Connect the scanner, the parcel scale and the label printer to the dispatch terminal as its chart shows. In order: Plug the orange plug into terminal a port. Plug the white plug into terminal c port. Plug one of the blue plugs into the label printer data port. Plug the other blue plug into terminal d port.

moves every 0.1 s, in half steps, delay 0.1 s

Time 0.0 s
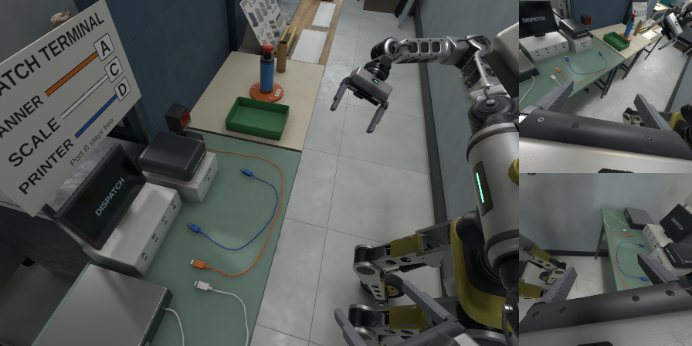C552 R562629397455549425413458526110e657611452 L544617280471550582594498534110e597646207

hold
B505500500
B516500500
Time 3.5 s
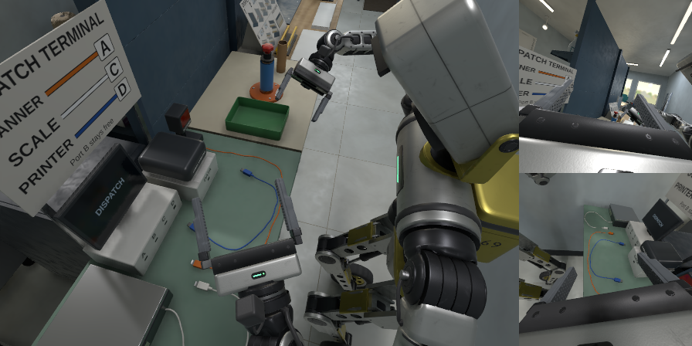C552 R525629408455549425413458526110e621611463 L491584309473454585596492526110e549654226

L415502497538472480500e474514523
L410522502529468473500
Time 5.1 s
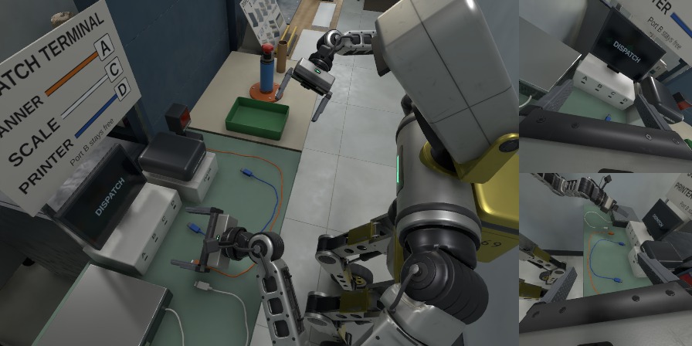C552 R525630408455549425413458526110e621611463 L455657325411536526516472595110e528660245

L530564497467502477500e485490506
L525552493472502481500e489494507
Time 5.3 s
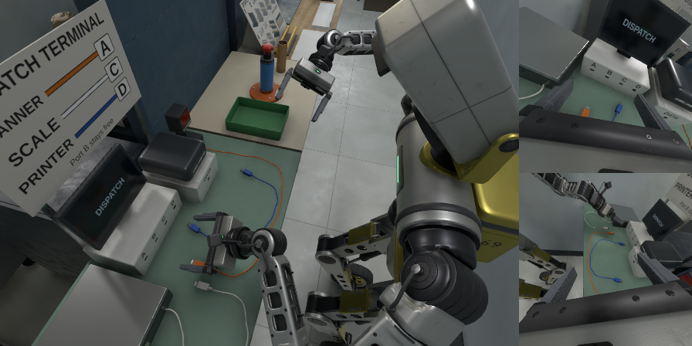C552 R525629408455549425413458526110e621611463 L459665324414547520514484598110e526659246

L521540492476500486500e491498507
L517528494483500490500
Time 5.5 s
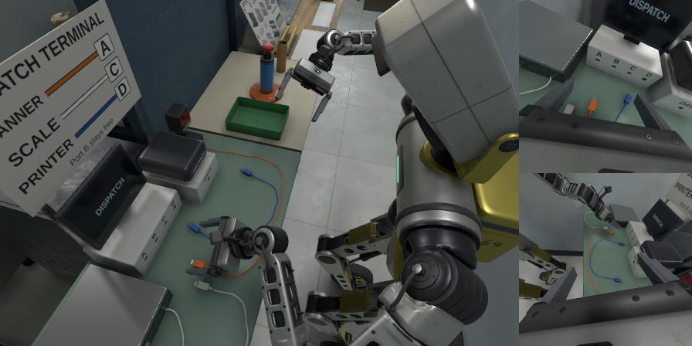C552 R525629408455549425413458526110e621611463 L461670323418555516514493599110e525658247

L512518497489502493500
L506508497494502497500
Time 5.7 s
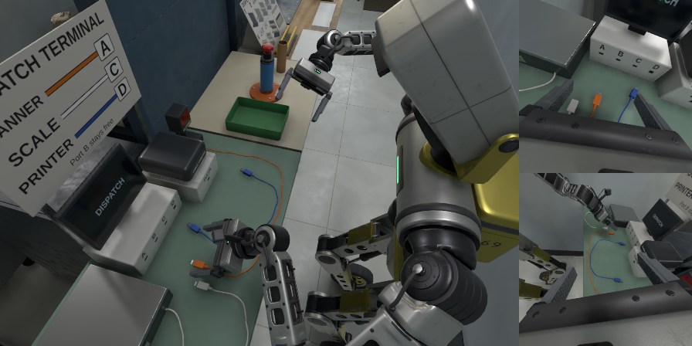C552 R525630408455549425413458526110e621611463 L463673323420558512514498599110e524658248

L502502498498500498500
L500500500
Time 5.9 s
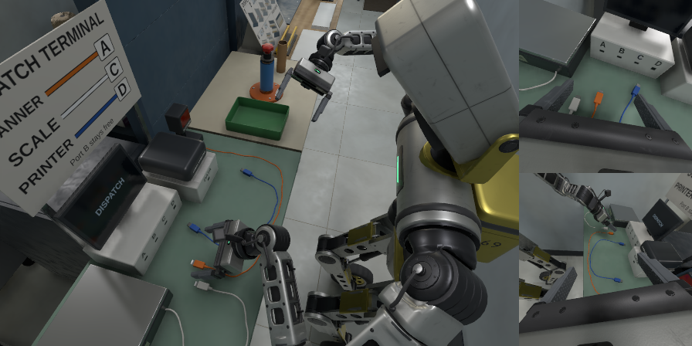C552 R525629408455549425413458526110e621611463 L463674322420559512515500599110e524658248

hold
hold
L494518499499506494460
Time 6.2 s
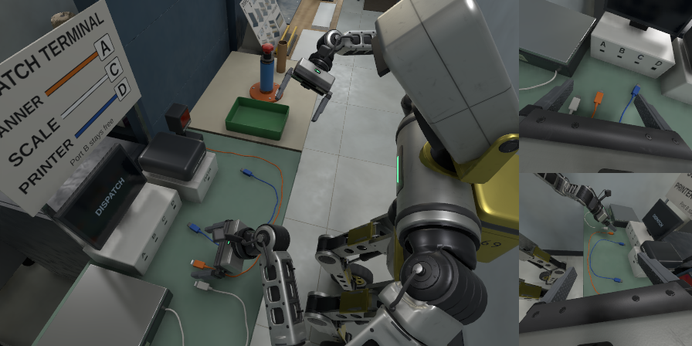C552 R525629408455549425413458526110e621611463 L463674322420559512515500599110e524658248

L488538497498512486460
L485552496496516482460
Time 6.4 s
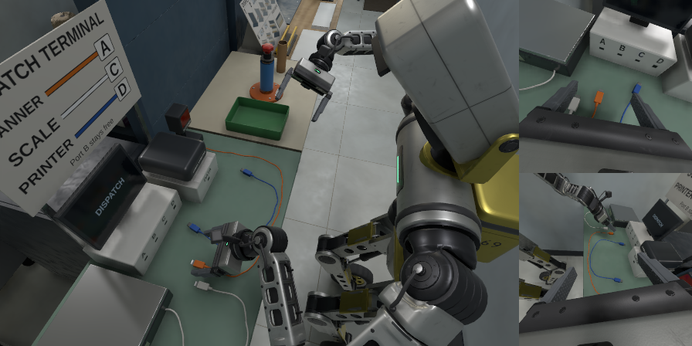C552 R525629408455549425413458526110e621611463 L463676322423562514518500598081e524658247

L485556496496516482463
L488550499498512486500
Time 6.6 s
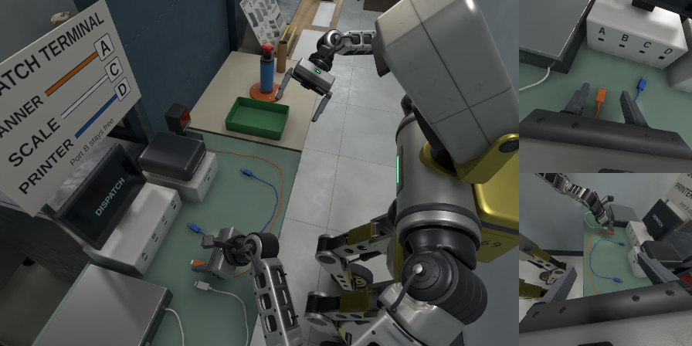C552 R525629408455549425413458526110e621611463 L461682322428567517523500597042e524657246

L490540499499506492500
L494534501
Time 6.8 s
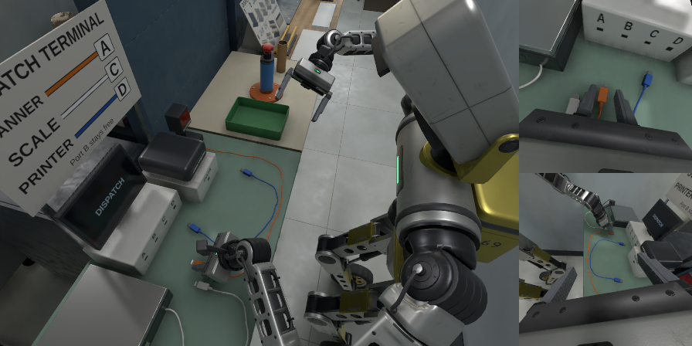C552 R525629408455549425413458526110e621611463 L459688322432571519527500596033e524656245

L496528502500502500500
L498516500
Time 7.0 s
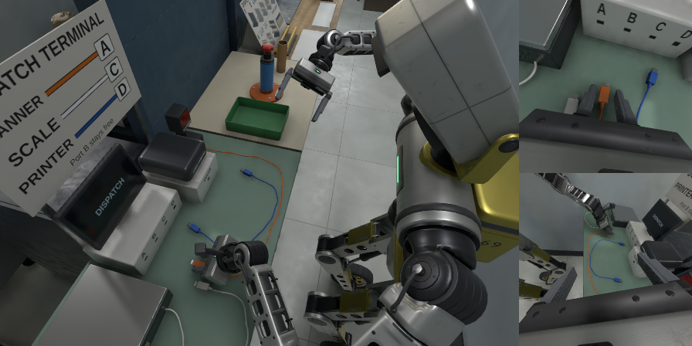C552 R525630408455549425413458526110e621611463 L459691322433571519528500596033e525657245

hold
hold
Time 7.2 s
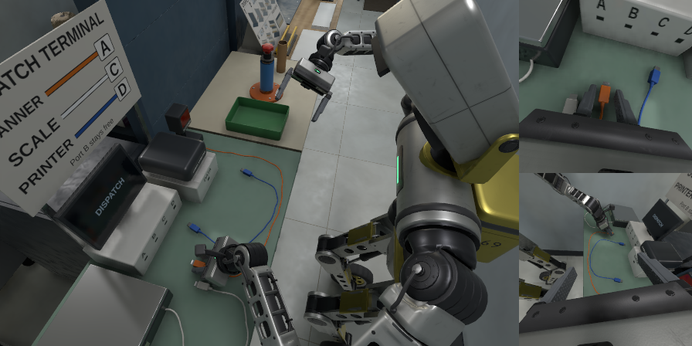C552 R525629408455549425413458526110e621611463 L459692322432571520528500596033e525657245

L500500500500500500496
hold
L500502500500500500470
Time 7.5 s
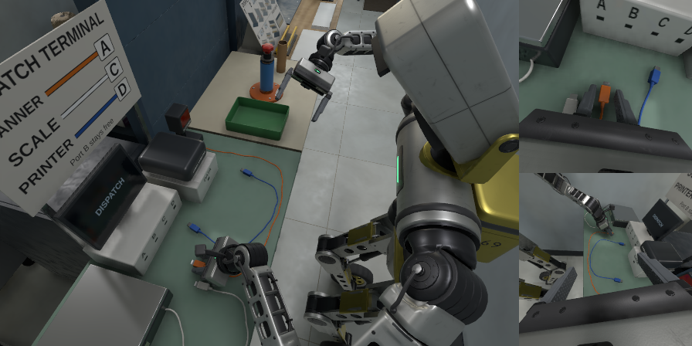C552 R525630408455549425413458526110e621611463 L459692322432571520528500596030e525657245

hold
hold
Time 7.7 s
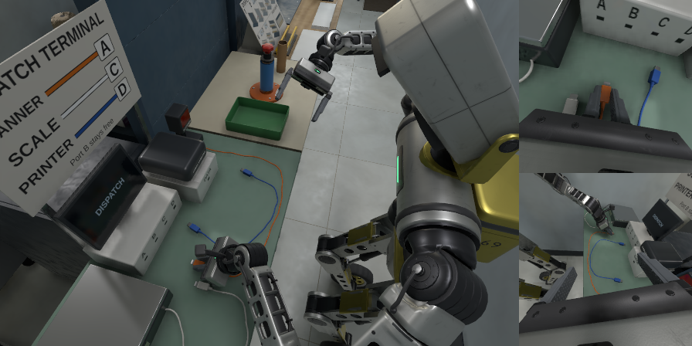C552 R525629408455549425413458526110e621611463 L459692322432571520528500596017e525657245

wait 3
L492480501
L480462500
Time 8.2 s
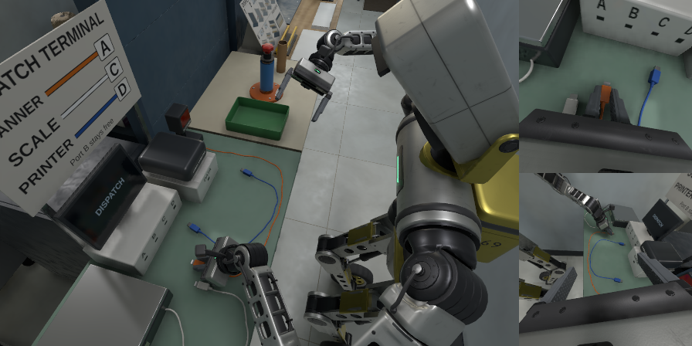C552 R525629408455549425413458526110e621611463 L459692322432571520528500596017e525657245

L457458495
L441470490
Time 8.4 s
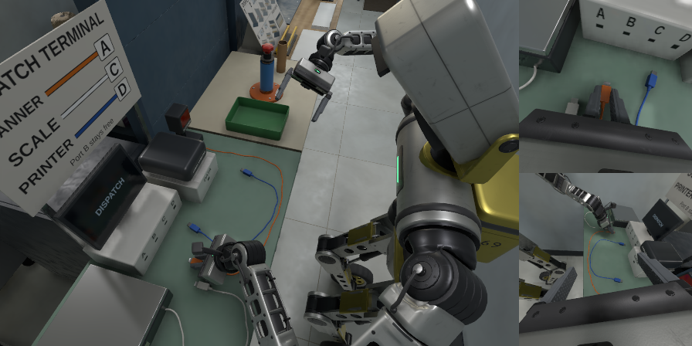C552 R525630408455549425413458526110e621611463 L457688322432571520528500596017e523656245

L428480488500498500500
L426488486
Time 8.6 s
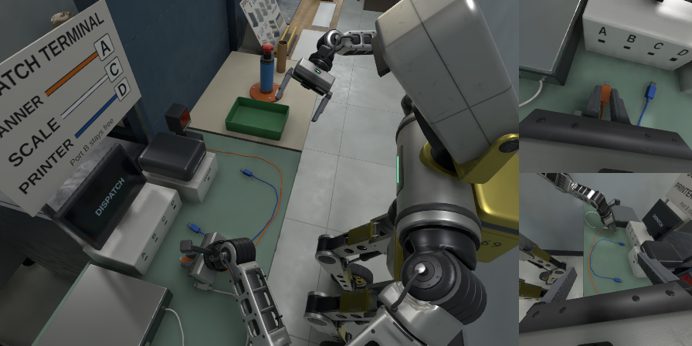C552 R525629408455549425413458526110e621611463 L450685321433571520528500596017e521654247

L439494493
L454496499
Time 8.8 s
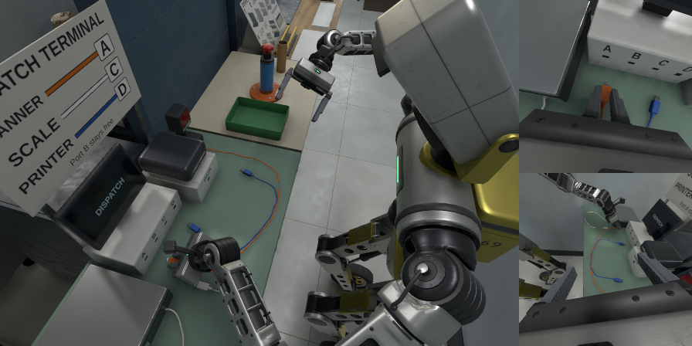C552 R525630408455549425413458526110e621611463 L442684320433571519527500596017e518652249

L464498504
L470498505
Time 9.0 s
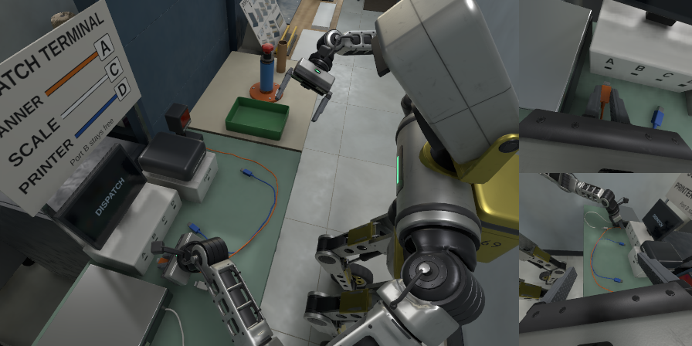C552 R525629408455549425413458526110e621611463 L437684319432571519527500596017e516652251

L482500504
hold
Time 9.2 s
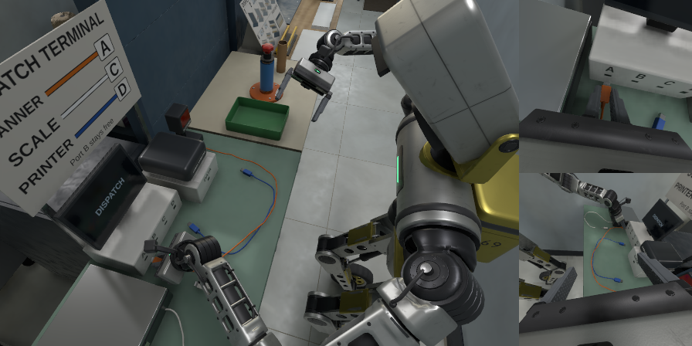C552 R525629408455549425413458526110e621611463 L433683320432571519527500596017e515651253

L500500500
hold
